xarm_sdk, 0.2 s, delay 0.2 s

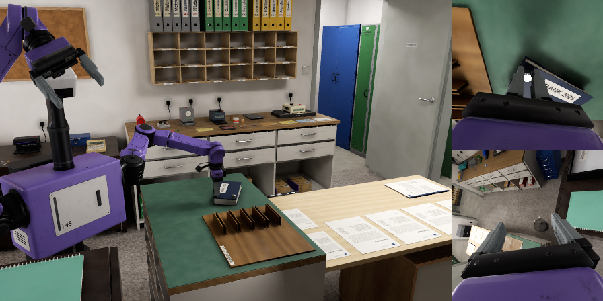R 419 -128 676, 73 13 -67, -19 -90 -38, 94. L 126 693 65, 0 0 -100, -74 67 0, 19. Base. Camera 1167 -564 782, -59 75 -30, 79 61 -1
right.set_servo_cartesian([419.1, -128.2, 675.9, -150.4, -39.4, -31.6])
right.set_gripper_position(850)
left.set_servo_cartesian([126.3, 693.5, 64.7, 179.9, -0.1, -132.2])
left.set_gripper_position(170)
base.move(0.0, 0.0, 0.0)

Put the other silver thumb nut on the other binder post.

right.set_servo_cartesian([419.1, -128.3, 675.9, -150.3, -39.4, -31.7])
left.set_servo_cartesian([128.6, 695.9, 58.6, 180.0, 0.0, -132.1])
left.set_gripper_position(0)
